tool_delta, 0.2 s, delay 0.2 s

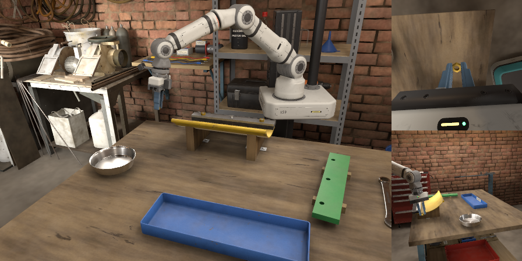R -170 416 1130, -15 99 -8, 31 13 94, 16. Base. Camera 529, -2 43 90, 100 4 0

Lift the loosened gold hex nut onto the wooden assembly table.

R508508549484488509492
